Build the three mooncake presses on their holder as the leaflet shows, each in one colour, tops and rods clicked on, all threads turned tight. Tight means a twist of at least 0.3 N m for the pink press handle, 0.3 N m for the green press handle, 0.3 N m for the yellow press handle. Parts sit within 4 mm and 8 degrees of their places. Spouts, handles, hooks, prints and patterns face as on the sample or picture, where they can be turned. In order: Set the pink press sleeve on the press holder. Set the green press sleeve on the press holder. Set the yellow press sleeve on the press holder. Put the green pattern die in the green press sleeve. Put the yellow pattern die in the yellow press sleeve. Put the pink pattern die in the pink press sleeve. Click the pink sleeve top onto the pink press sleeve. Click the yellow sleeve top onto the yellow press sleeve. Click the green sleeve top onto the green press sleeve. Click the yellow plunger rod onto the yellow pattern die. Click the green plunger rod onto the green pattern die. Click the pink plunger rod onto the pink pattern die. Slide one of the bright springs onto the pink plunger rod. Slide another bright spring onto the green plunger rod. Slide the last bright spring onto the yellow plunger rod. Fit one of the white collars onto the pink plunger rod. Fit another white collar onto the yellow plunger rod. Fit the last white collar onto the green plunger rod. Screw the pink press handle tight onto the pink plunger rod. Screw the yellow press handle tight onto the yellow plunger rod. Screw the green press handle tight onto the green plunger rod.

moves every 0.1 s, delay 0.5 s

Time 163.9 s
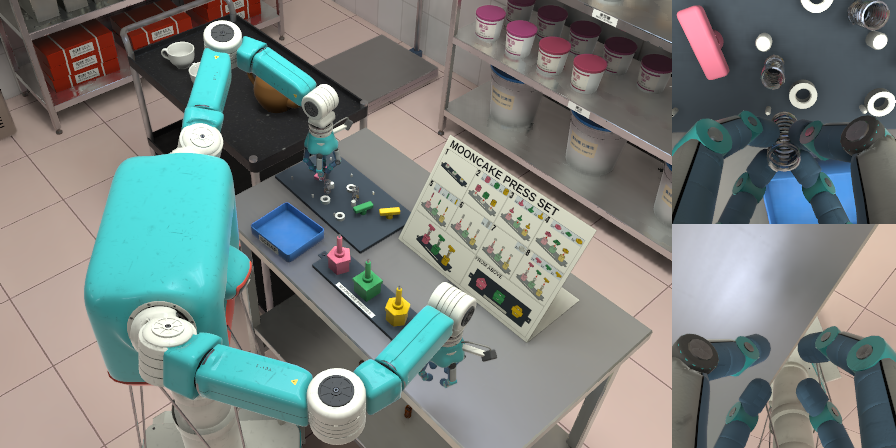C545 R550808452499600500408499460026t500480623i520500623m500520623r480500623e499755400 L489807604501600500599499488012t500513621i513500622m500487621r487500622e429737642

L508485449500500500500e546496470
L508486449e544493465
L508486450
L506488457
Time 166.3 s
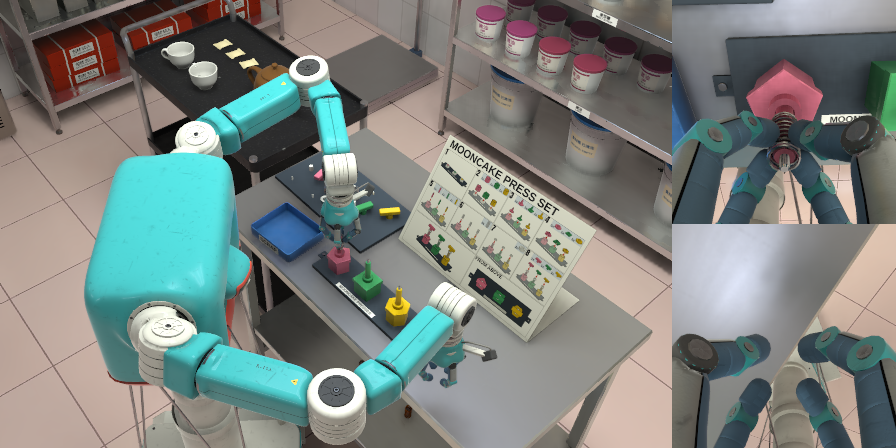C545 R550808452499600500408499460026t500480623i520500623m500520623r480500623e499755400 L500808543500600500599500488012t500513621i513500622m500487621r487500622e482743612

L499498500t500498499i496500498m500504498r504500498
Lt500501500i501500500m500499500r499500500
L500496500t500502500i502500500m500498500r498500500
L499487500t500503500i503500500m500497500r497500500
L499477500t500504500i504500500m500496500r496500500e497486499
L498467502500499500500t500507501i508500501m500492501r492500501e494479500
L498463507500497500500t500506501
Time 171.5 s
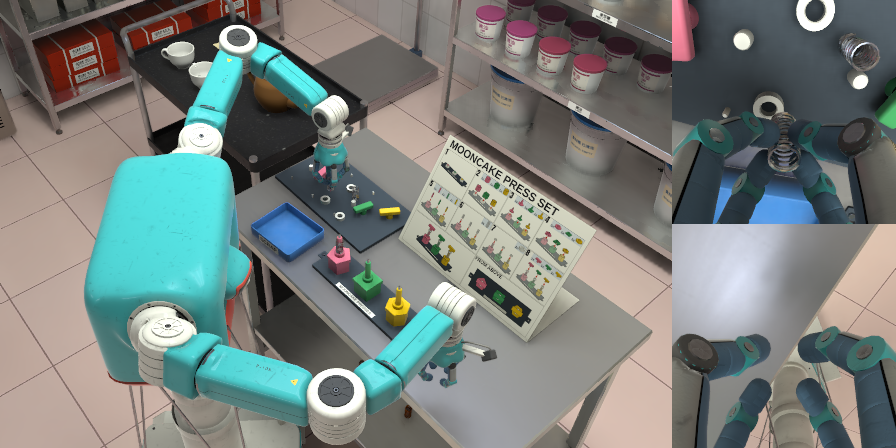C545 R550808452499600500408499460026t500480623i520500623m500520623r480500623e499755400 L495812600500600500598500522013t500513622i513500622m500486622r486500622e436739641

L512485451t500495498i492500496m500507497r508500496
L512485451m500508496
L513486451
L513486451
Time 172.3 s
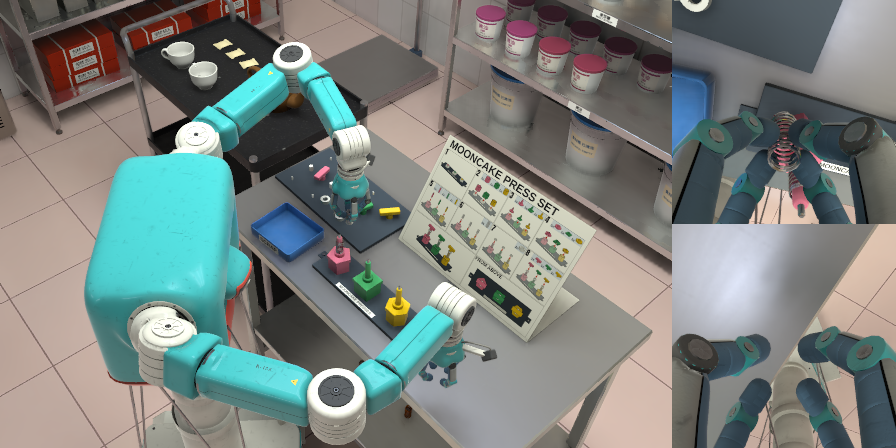C545 R550808452499600500408500460026t500480623i520500623m500520623r480500623e499755400 L507801556500600500598500522014t500513622i513500622m500486622r486500622e472740622

L507490470
L504494482t500497498
L501497493
Lt500496498
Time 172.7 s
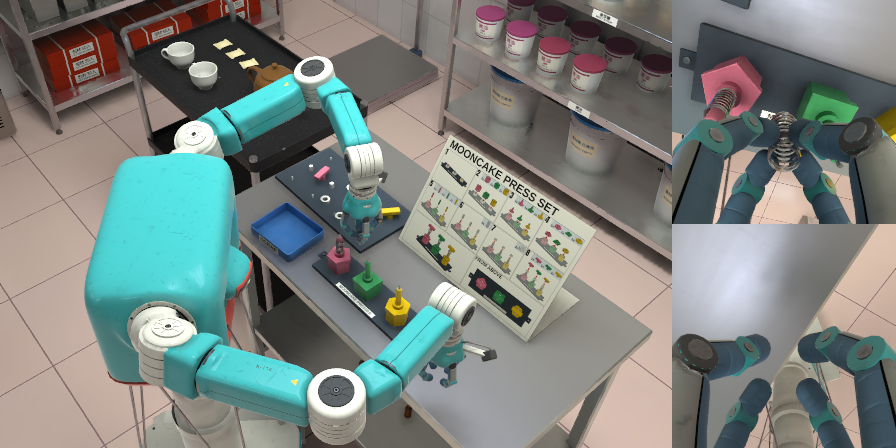C545 R550808452499600500408499460026t500480623i520500623m500520623r480500623e499755400 L513795535500600500598500522014t500513622i513500622m500486622r486500622e486739605

Lt500495498i491500496m500508497r509500496
L499498500t500493497i489500495m500510495r511500495
L499503500
L500511500501500499500t500494497i490500495r510500495
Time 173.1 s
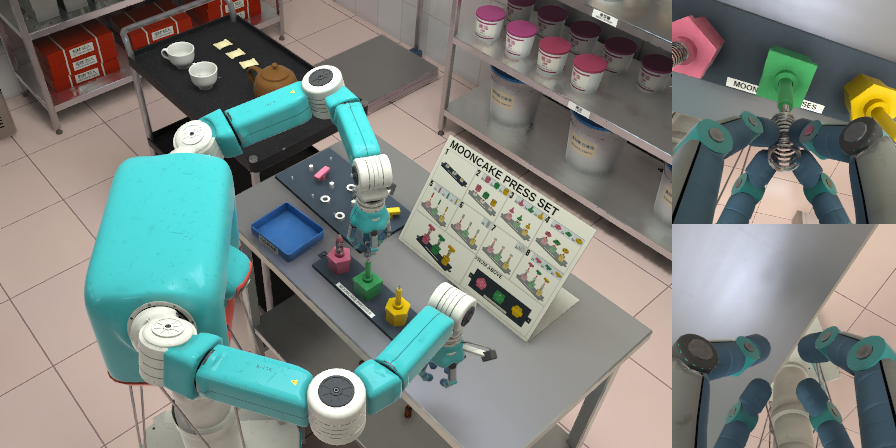C545 R550808452499600500408499460026t500480623i520500623m500520623r480500623e499755400 L517792523500600500598500522014t500513622i513500622m500486622r486500622e492736591

L500515501t500495498i491500496m500508496r509500496
L499513500t500496498i492500496m500507497r508500496
L498511500i493500496r507500497
L499512500t500496498m500506497r506500497
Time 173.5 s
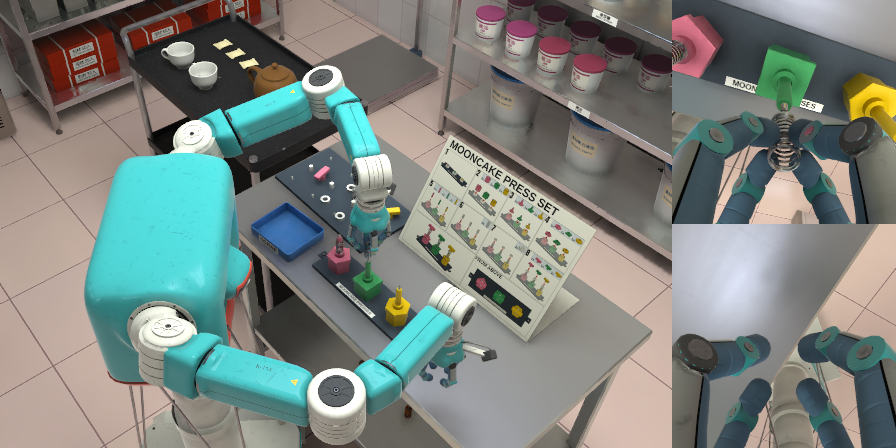C545 R550808452499600500408499460026t500480623i520500623m500520623r480500623e499755400 L517792523500600500597500522013t500513622i513500622m500486622r486500622e492736591

L500517500t500497498i494500497m500505497
L499522500t500497499m500505498
L499521500
L499516501t500495498i492500496m500508497r508500496
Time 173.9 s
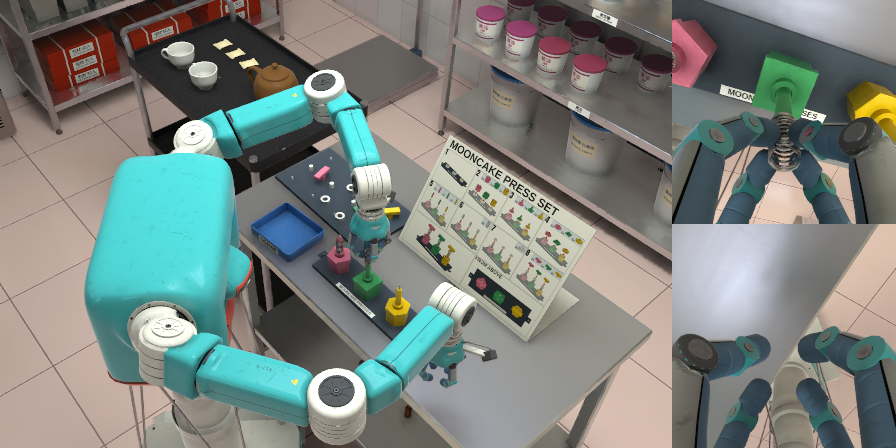C545 R550808452499600500408499460026t500480623i520500623m500520623r480500623e499755400 L517799523501600501598499522014t500513622i513500622m500486622r486500622e492739591

L499509500m500508496
Lt500496498i493500497m500507497r507500497
Lt500497498i494501497m500506497r506501497
Lm500505498r506501498
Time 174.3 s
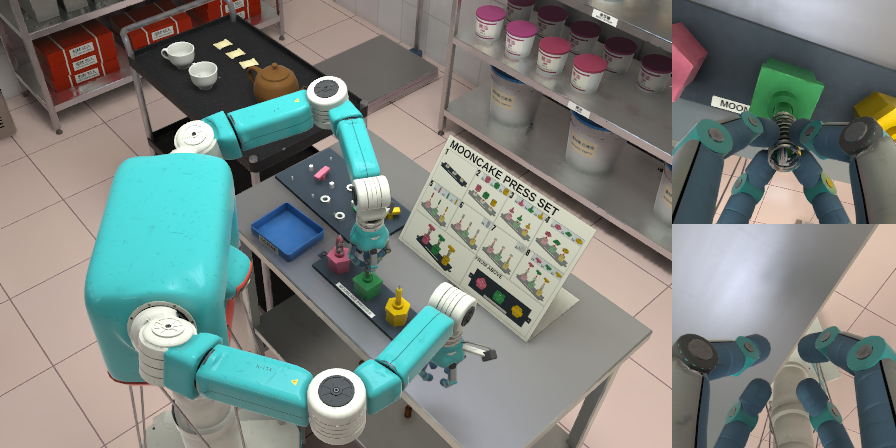C545 R550808452499600500408499460026t500480623i520500623m500520623r480500623e499755400 L517807523501600501598499522014t500513622i513500622m500486622r486500622e493743591

Lr505501498
Lt500498500i497500499m500503499r503500499
Lt500500501i500500501m500501500r501500500
L500499501t500501500i501500500m500499500r499500500
L500498501t500503500i503500500m500497500r497500500
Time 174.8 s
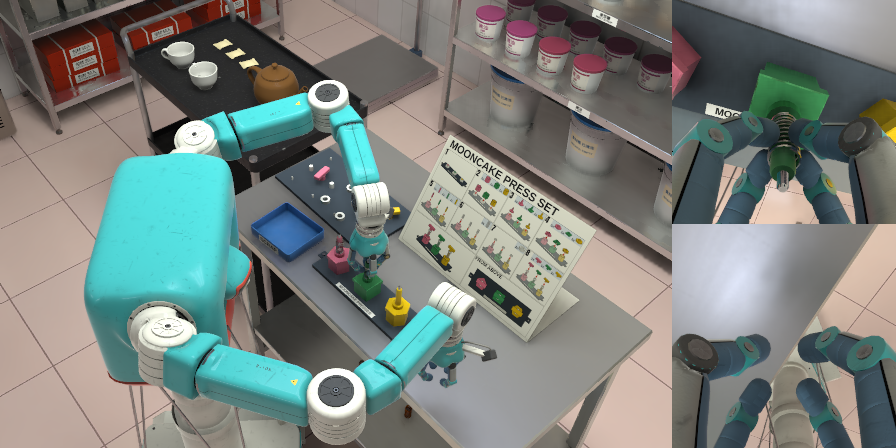C545 R550808452499600500408499460026t500480623i520500623m500520623r480500623e499755400 L517811523501600501598499522014t500513622i513500622m500486622r486500622e494746591

L499492501t500504499i504500499m500496499r496500499
L499482500t500508500i509500500m500492500r492500500
L498471500t500507500
L498462503500499500500t500506501m500494501r494500501
L498469515500498500500
L497490534500497500500
L496506547500496500500
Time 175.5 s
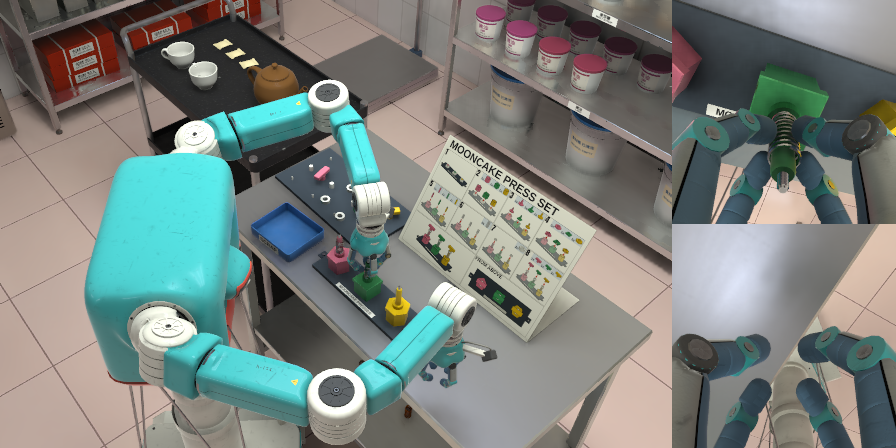C545 R550808452499600500408499460026t500480623i520500623m500520623r480500623e499755400 L517810523501600501598499522019t500516623i516500622m500484622r484500622e494745591

L496511550500496500500
L496511549500497500500
L495511549500497500500
L496511549500496500500e472501534
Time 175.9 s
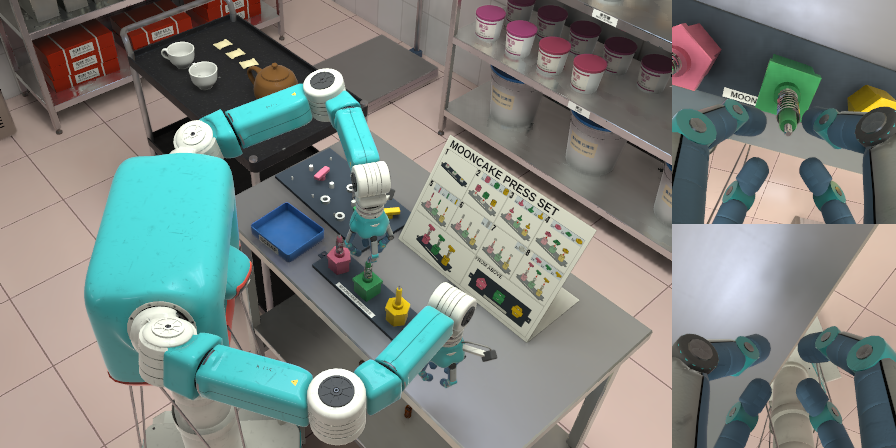C545 R550808452499600501408500460026t500480623i520500623m500520623r480500623e499755400 L517797526501600501597499524033t500524623i523500623m500477623r477500623e491739594

L496511549500496500500
L496511549500497500500
L496511549500497500500
L496511549501497500500
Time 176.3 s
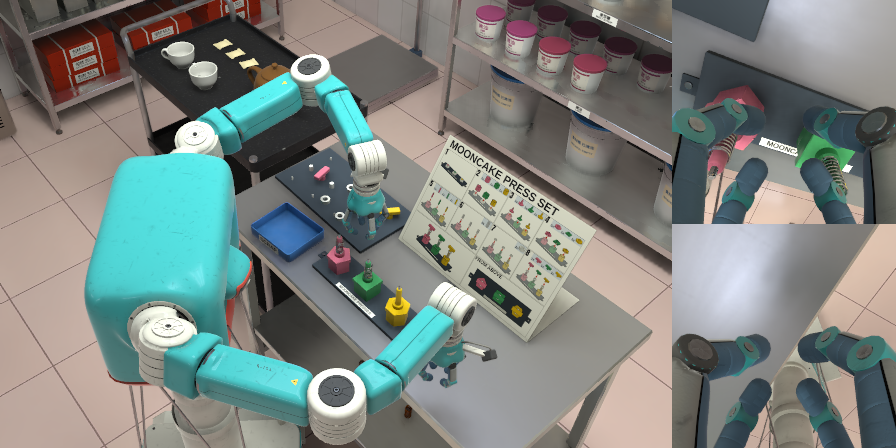C545 R550808452499600501408499460026t500480623i520500623m500520623r480500623e499755400 L515800544501600500596499529034t500524623i524500623m500476623r476500623e482741612

L496511549500497500500
L496510548500496500500
L496510547500496500500
L497509540500497500500
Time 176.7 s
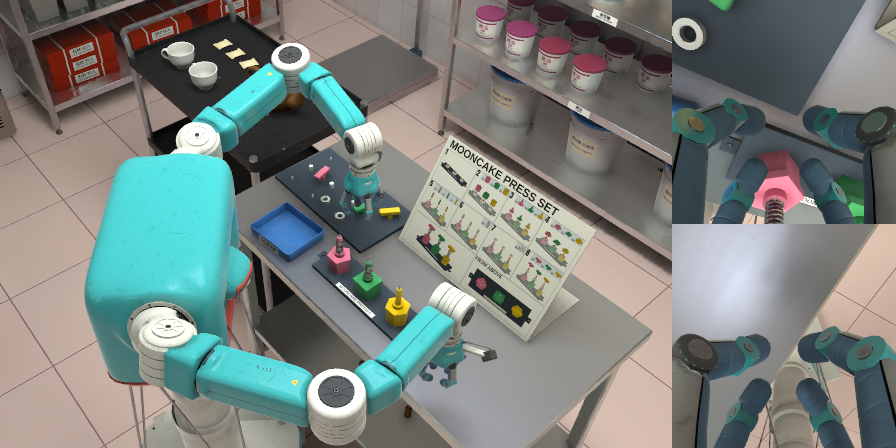C545 R550808452499600501408499460026t500480623i520500623m500520623r480500623e499755400 L513806569501600500594499534034t500524623i524500623m500476623r476500623e469742626

L498506530
L498503518500499500500
hold
L499499501
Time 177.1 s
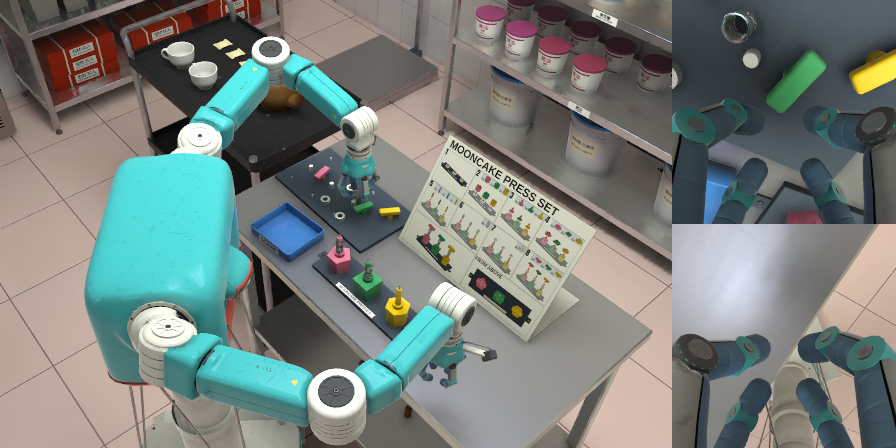C545 R550808452499600501408499460026t500480623i520500623m500520623r480500623e499755400 L512812591501600500592499539034t500524623i524500623m500476623r476500623e455743635

hold
hold
L500508499e503500499
L500517499
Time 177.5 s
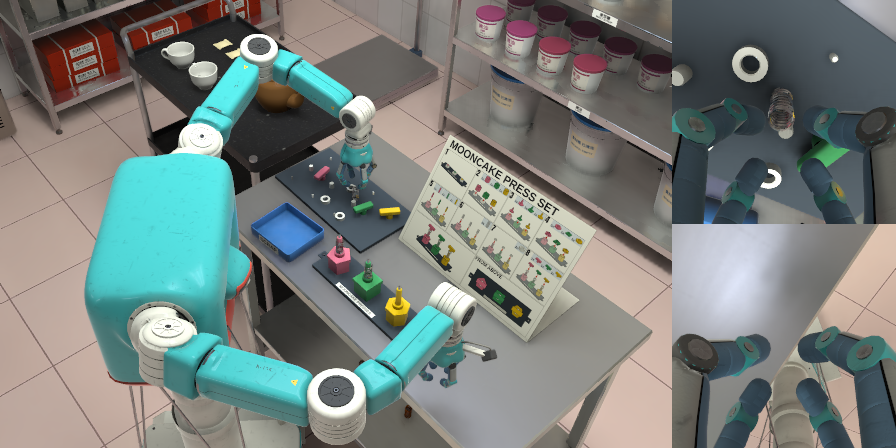C545 R550808452499600500408499460026t500480623i520500623m500520623r480500623e499755400 L511815605500600500591500542034t500524623i524500623m500476623r476500623e448744638

L500519500
L499515501
L499507500
hold
hold
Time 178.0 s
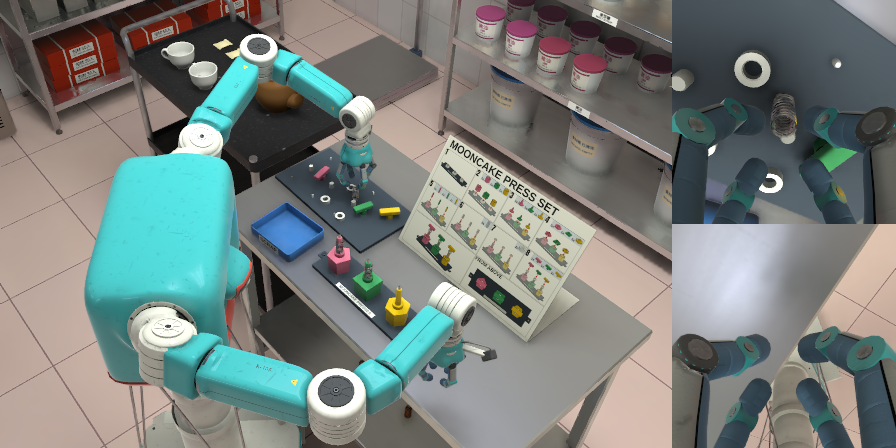C545 R550808452499600500408500460026t500480623i520500623m500520623r480500623e499755400 L511817605500600500591500542034t500524623i524500623m500476623r476500623e449744638

hold
Lt500494500i496500501m500507501r507500501
Lm500509501r509500501
Lt500494500i496500500m500505500r505500500
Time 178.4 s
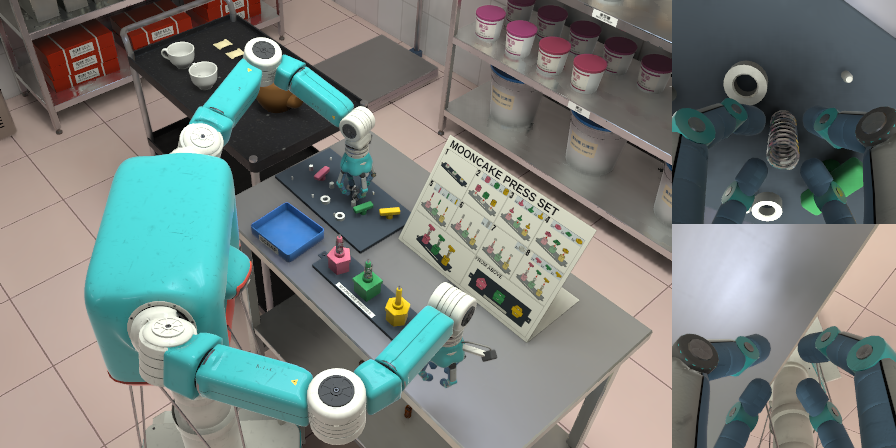C545 R550808452499600500408499460026t500480623i520500623m500520623r480500623e499755400 L511824605500600500591500542034t500524623i524500623m500476623r476500623e450746638

Lt500494499i494500499m500505499r506500499
Lt500497499m500505498r505500498
Lt500491496i486500494m500515494r514500494
Lt500498499i497500499m500503499r503500499
Lt500493497i491500496m500509496r508500496
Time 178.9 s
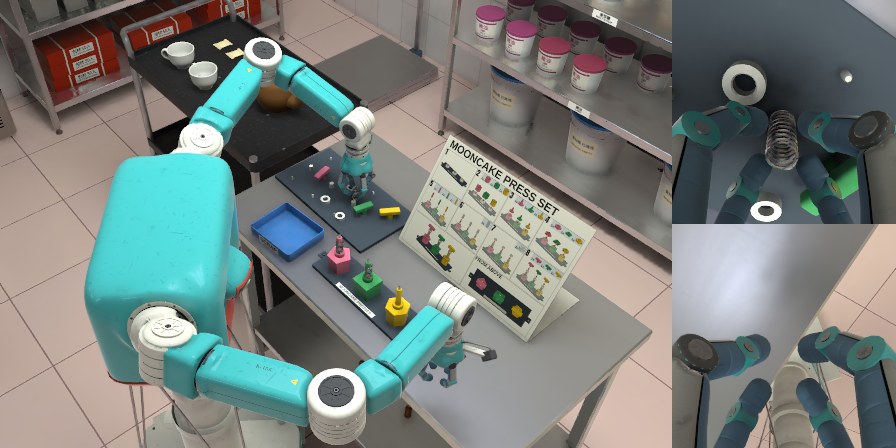C545 R550808452499600500408499460026t500480623i520500623m500520623r480500623e499755400 L511824605500600500591500542024t500519623i521500624m500482624r481500624e450746638

Lt500489494i485500492m500515491r515500492
Lt500488494i483500491m500517490r517500491
L499493500i485500492m500516491r515500492
L499483500t500490495i486500492m500514492r513500492
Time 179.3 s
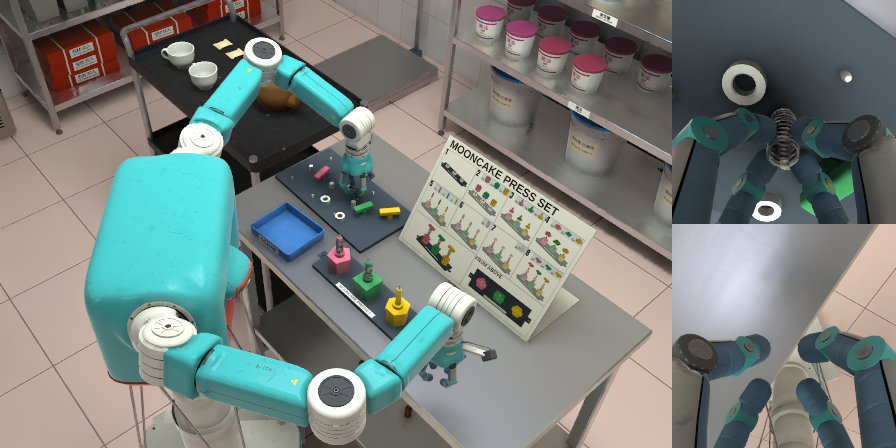C545 R550808452499600500408499460026t500480623i520500623m500520623r480500623e499755400 L511824605500600500591500542015t500515622i516500622m500486622r487500622e450746638

L501476491t500491495i487500493
L503476476i488500494m500513493r512500493
L507479462t500492496m500512493
L509483454r511500494
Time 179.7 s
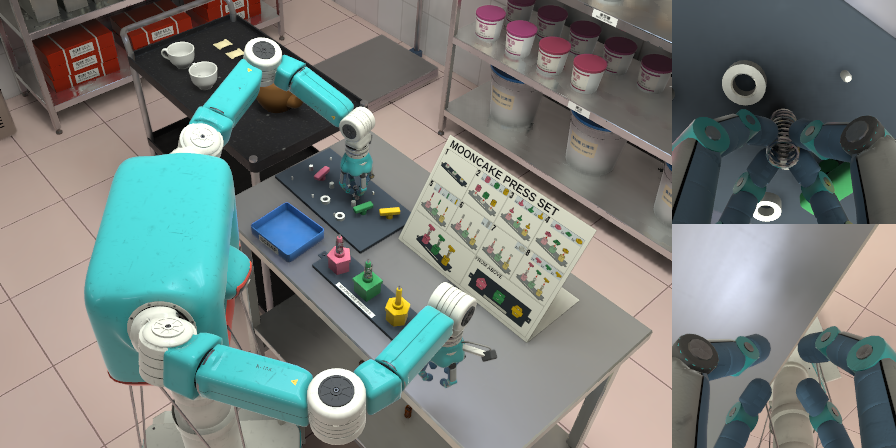C545 R550808452499600500408499460026t500480623i520500623m500520623r480500623e499755400 L511823605500600500591500542013t500513622i514500622m500487622r488500622e450746638

L510486451
L509488450e534498477
L509488450e534495473
L510487449500500500500e534497470
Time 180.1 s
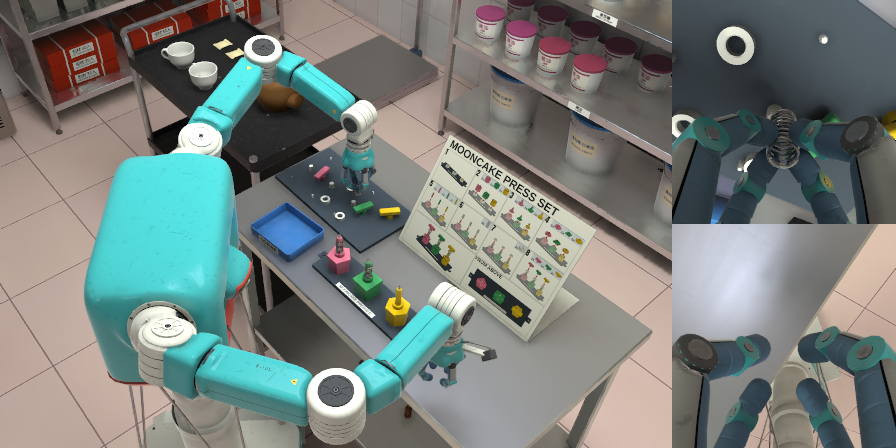C545 R550808452499600500408500460026t500480623i520500623m500520623r480500623e499755400 L512814598501600500591499542013t500513622i514500622m500487622r488500621e452744637

L510487450
L509487450500500500500
L509487450
L510487450
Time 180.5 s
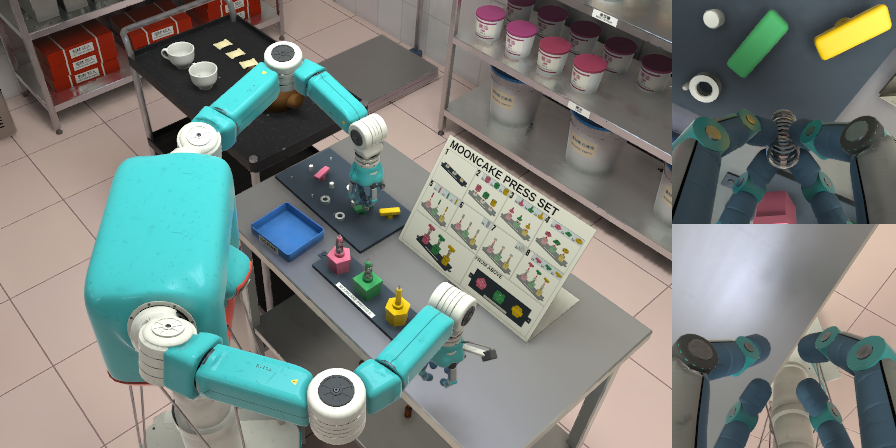C545 R550808452499600500408500460026t500480623i520500623m500520623r480500623e499755400 L517809576500600500591500542013t500514622i514500622m500487622r488500621e465743629

L510487450
L509487450
L509487450
L510487450
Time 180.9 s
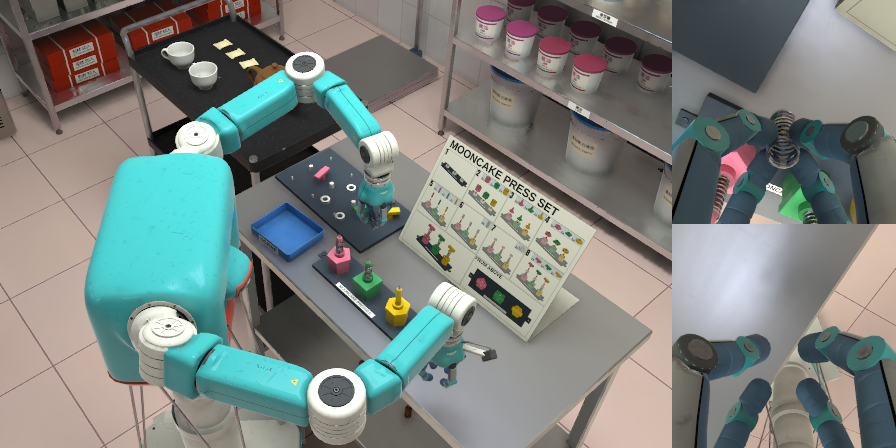C545 R550808452499600500408499460026t500480623i520500623m500520623r480500623e499755400 L522804554500600501591500542013t500514622i514500622m500487622r488500621e480742615

L510488451
L509488452
L507489458
L505491468
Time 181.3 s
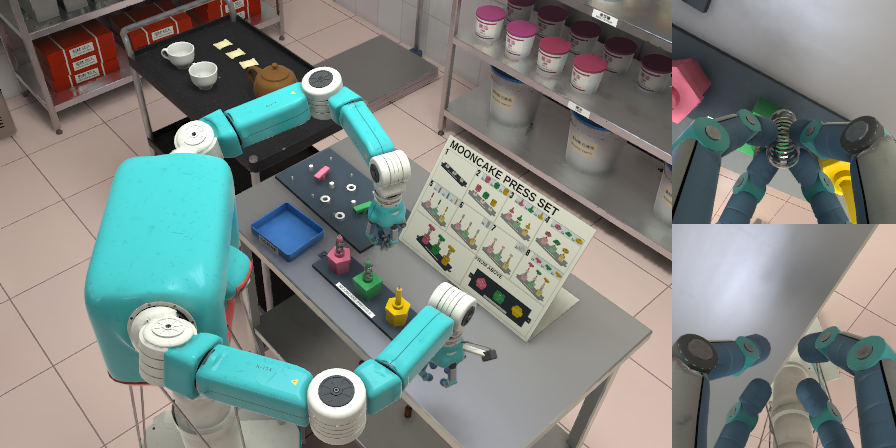C545 R550808452499600500408499460026t500480623i520500623m500520623r480500623e499755400 L527798532500600500591500542013t500514622i514500622m500487622r488500621e490741597

L503494481
L501497493
hold
hold
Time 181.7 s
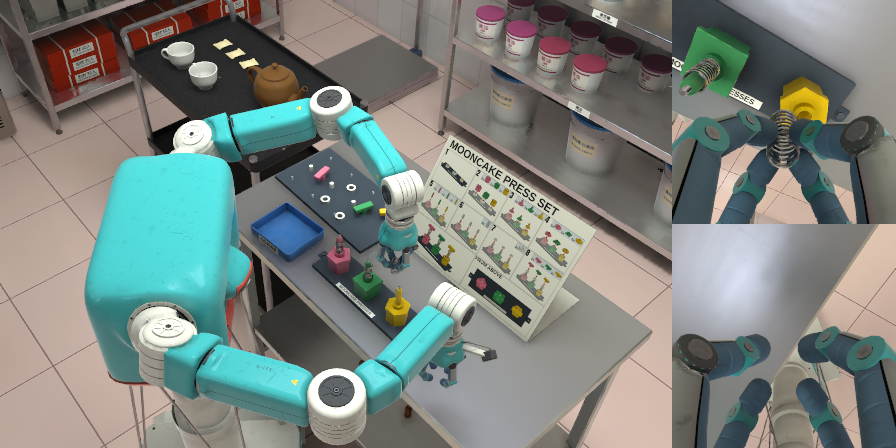C545 R550808452499600500408499460026t500480623i520500623m500520623r480500623e499755400 L532794510500600501591500542013t500514622i514500622m500487622r488500621e496740576

hold
L500506501
L501513501
L500513500
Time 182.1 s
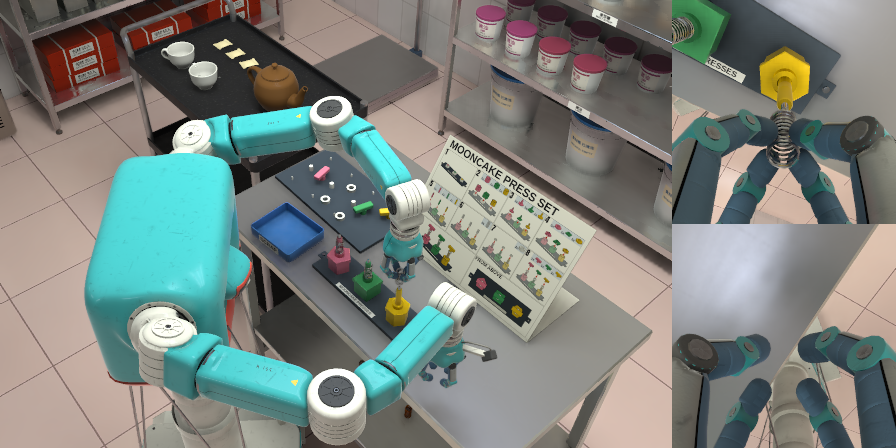C545 R550808452499600500408499460026t500480623i520500623m500520623r480500623e499755400 L533792503500600500591500542013t500514622i514500622m500487622r488500621e497739566

L499510500
L499512500
L499515500t500491495m500512494
L499519500
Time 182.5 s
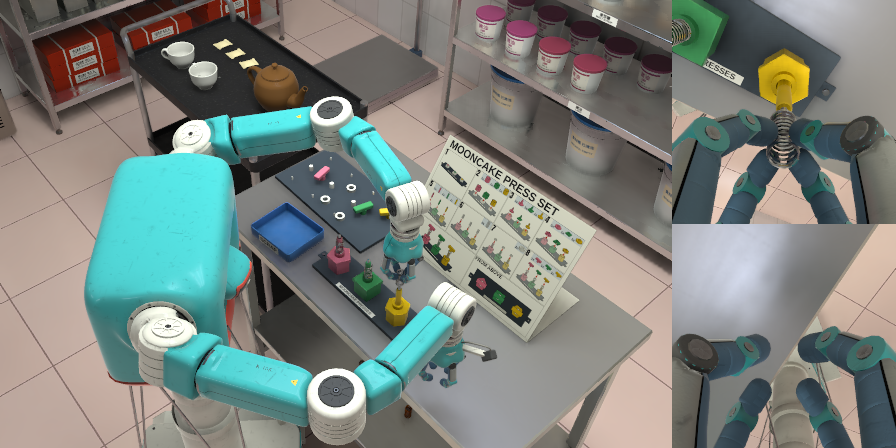C545 R550808452499600500408500460026t500480623i520500623m500520623r480500623e499755400 L534794504500600500591500542013t500514622i514500622m500487622r488500621e497740566

L499521500
L499518500
L500512500
L499506500
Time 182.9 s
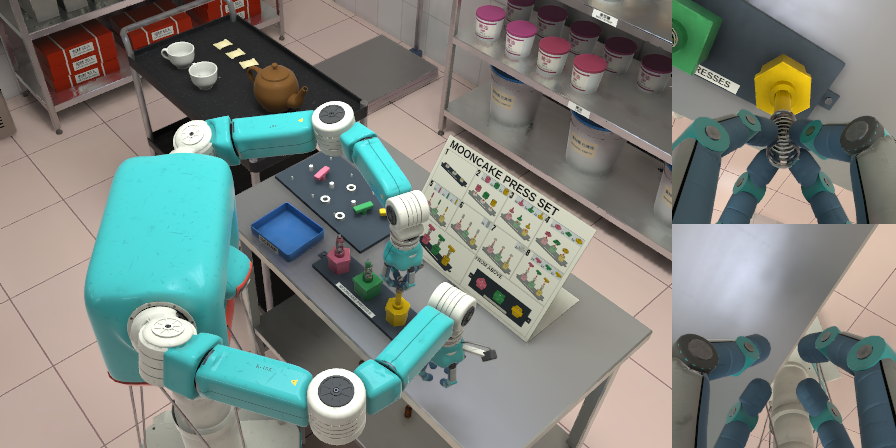C545 R550808452499600500408499460026t500480623i520500623m500520623r480500623e499755400 L534801504500600500591500542013t500514622i514500622m500487622r488500621e497743566

hold
hold
hold
Lt500495498i494500497m500507497r506500497
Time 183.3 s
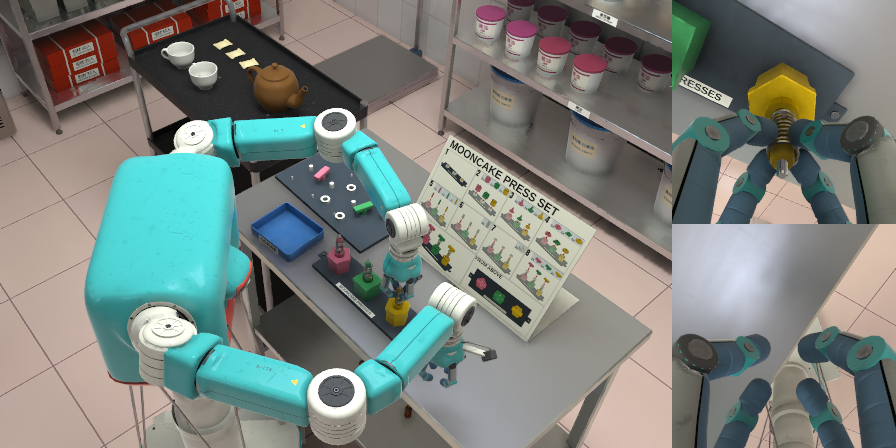C545 R550808452499600500408499460026t500480623i520500623m500520623r480500623e499755400 L534809504500600500591500542013t500513622i514500622m500487622r488500621e498748566

L499498501t500501500i499500500m500501500r501500500
Lt500502500i501500500m500499500r499500500
L499496500t500503500i503500500m500497500r497500500
L499486500t500503500i504500500m500496500r496500500
L499474500t500507500i507500500m500492500r492500500
L499462500m500492501r492500501
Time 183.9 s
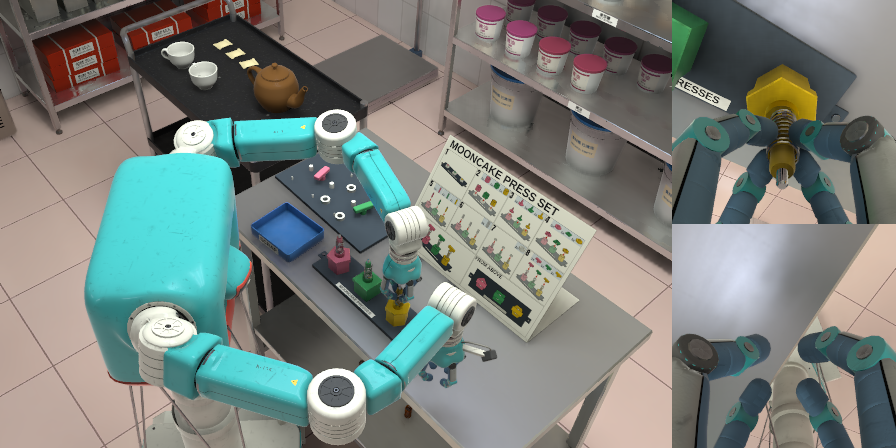C545 R550808452499600500408499460026t500480623i520500623m500520623r480500623e499755400 L534810504500600500591500542013t500513622i514500622m500487622r488500622e498749566

L497456504t500505501i505500501r493500501
L490471520500501500500t500503501i503500501
L483491537
L480505546500501500500m500499500
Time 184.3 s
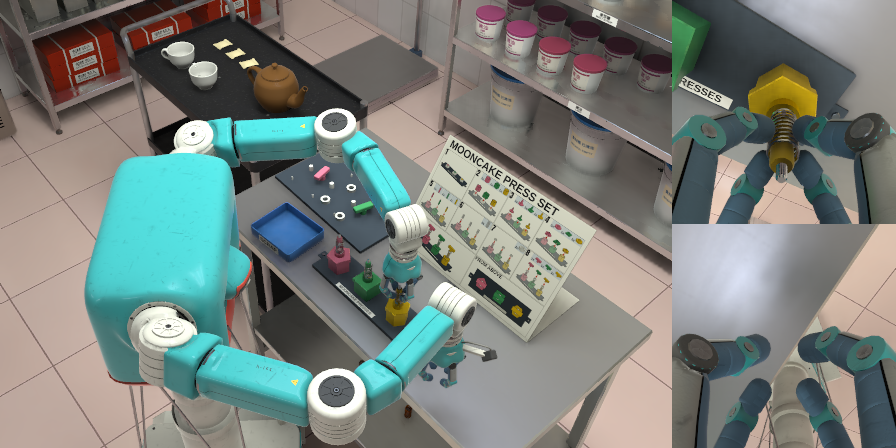C545 R550808452499600500408499460026t500480623i520500623m500520623r480500623e499755400 L534808504500600500591500542019t500517622i517500622m500484622r485500622e498747566

L479511548i501500500m500499500
L478513548501501501500
L479514548
L479514548500501500500r499500500e479503547
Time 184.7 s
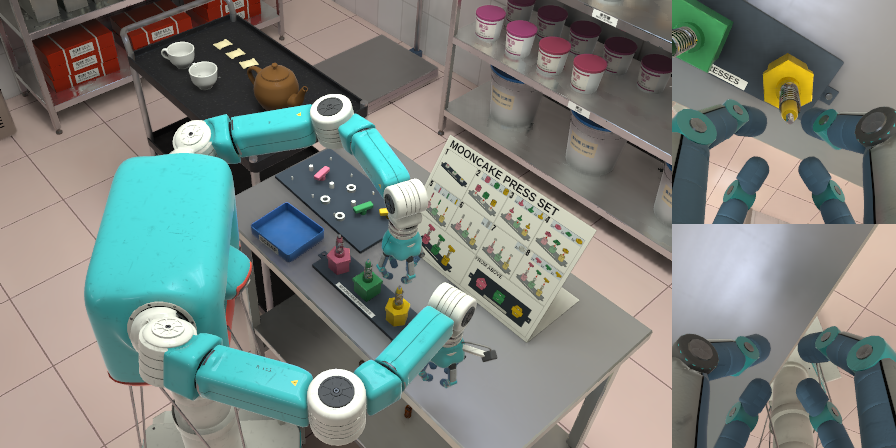C545 R550808452499600501408500460026t500480623i520500623m500520623r480500623e499755400 L533794505501600500591499542032t500523623i523500623m500478623r478500623e496739571

L479514548e476501544
L479513547500501500500
L479513547
L479514548500501501500
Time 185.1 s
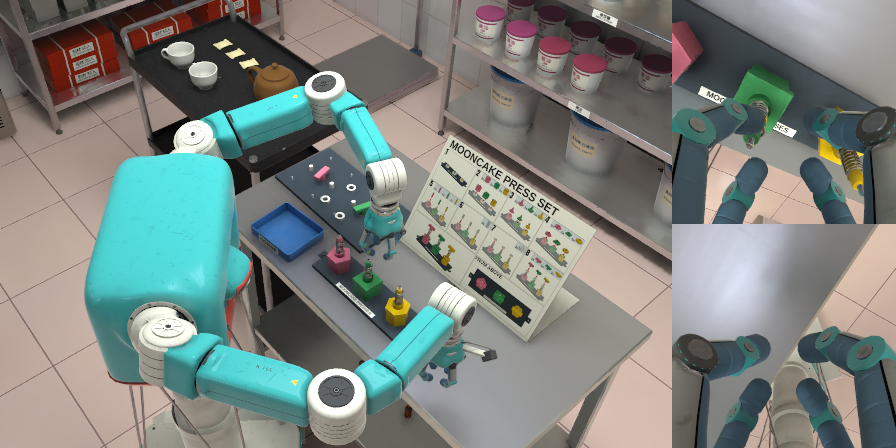C545 R550808452499600501408499460026t500480623i520500623m500520623r480500623e499755400 L523797528500600501592499540034t500524623i524500623m500476623r477500623e492740593

L479514548
L479513548501501500500
L479513547
L479513547500501500500
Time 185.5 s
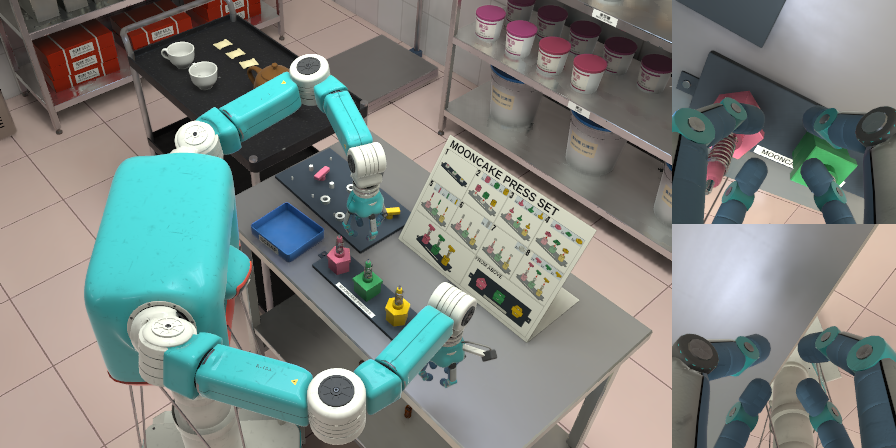C545 R550808452499600501408499460026t500480623i520500623m500520623r480500623e499755400 L514804549501600500592499539034t500524623i524500623m500476623r476500623e481741613

L479513547
L480513546500501500500
L481513543500501500500
L484510535
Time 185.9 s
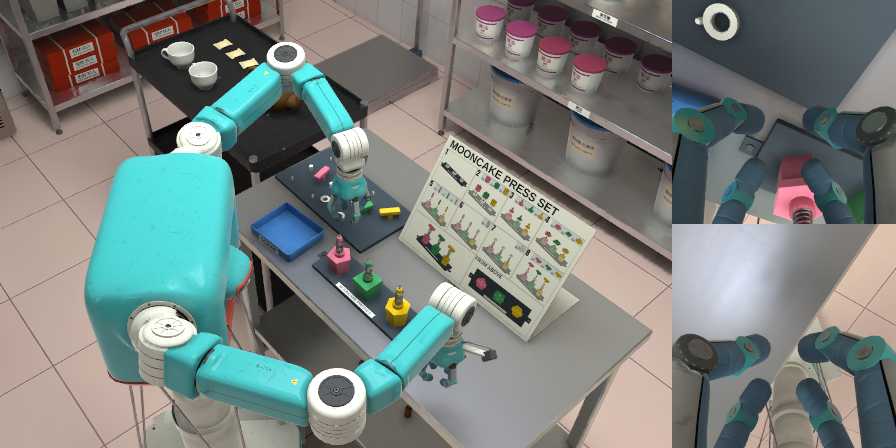C545 R550808452499600501408499460026t500480623i520500623m500520623r480500623e499755400 L505811570500600501593500538034t500524623i524500623m500476623r476500623e465743629

L489506525
L494502512
L498500503
hold
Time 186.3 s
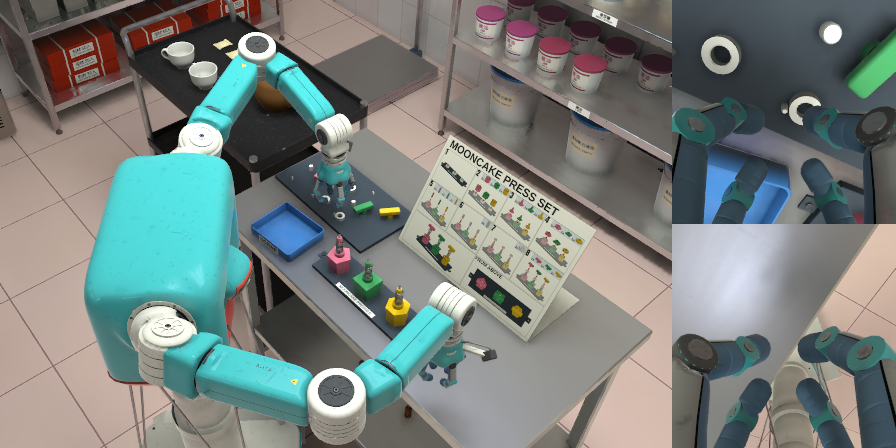C545 R550808452499600500408499460026t500480623i520500623m500520623r480500623e499755400 L496817591500600500593500537034t500524623i524500623m500476623r476500623e445742639

hold
L499509500
L499518500
L500519500
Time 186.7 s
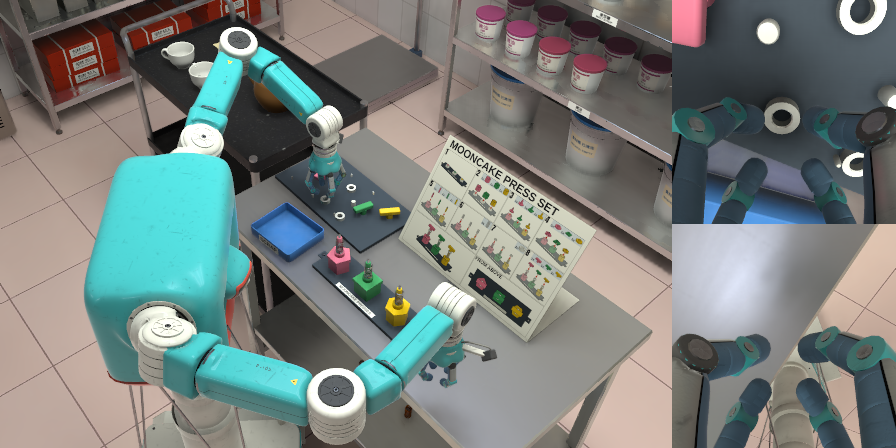C545 R550808452499600500408499460026t500480623i520500623m500520623r480500623e499755400 L490820602500600500593500536034t500524623i524500623m500476623r476500623e435741642

L500516500
L499508500
hold
hold
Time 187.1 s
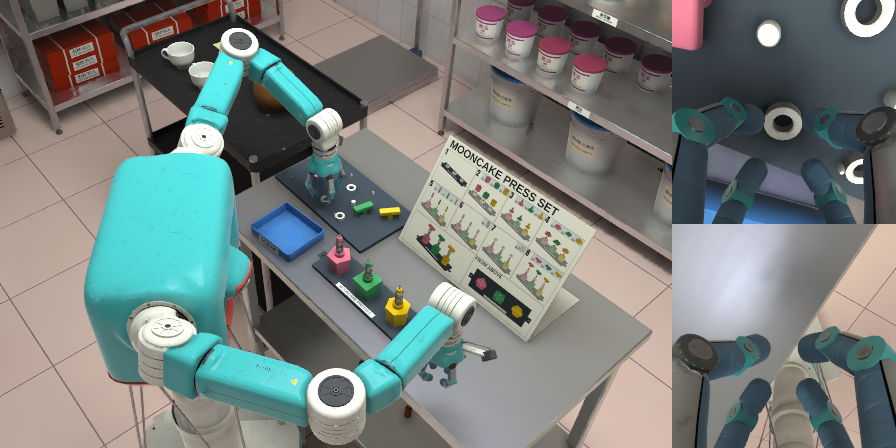C545 R550808452499600501408500460026t500480623i520500623m500520623r480500623e499755400 L490824602500600501593500536034t500524623i524500623m500476623r476500623e436742642

L499500500t500495500i495500500m500505500r504500500
Le503497498
Lt500495500r504500500
L500501500t500498499i498500499m500503499r501500499
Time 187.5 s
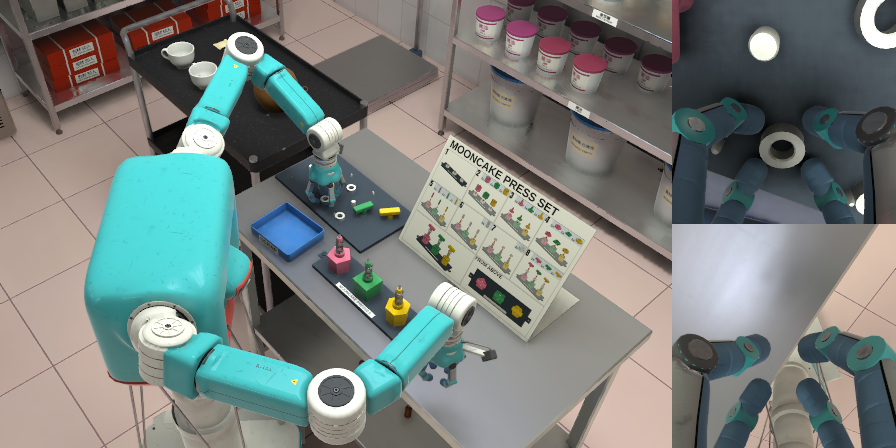C545 R550808452499600500408499460026t500480623i520500623m500520623r480500623e499755400 L490829602500600501593500536034t500524623i524500623m500476623r476500623e438745642

Lt500495498i493500498m500509497r507500498
Lt500491496i488500495m500515494r512500495
Lt500490496i486500494m500516493r514500494
L499497500
L498488500m500512495
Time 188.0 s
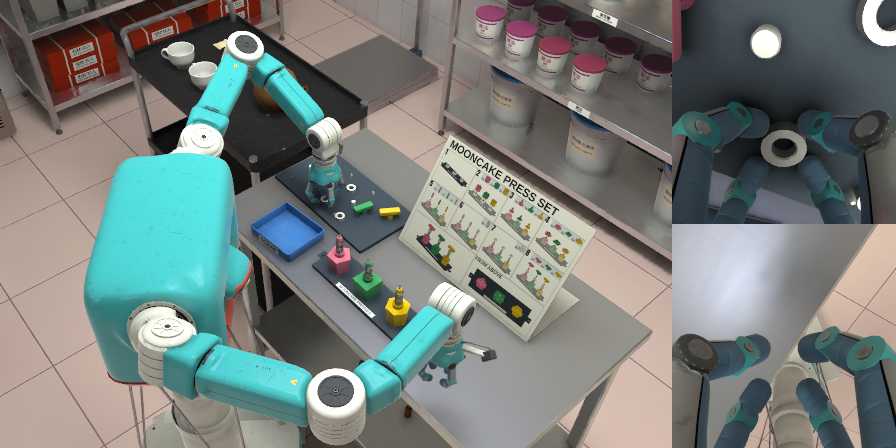C545 R550808452499600501408500460026t500480623i520500623m500520623r480500623e499755400 L490829602500600501593500536028t500520623i520500623m500478624r479500623e438743641

L499477497t500494497i491500496m500510496r509500496
L501471486m500509496
L503470473t500495497
L505472462
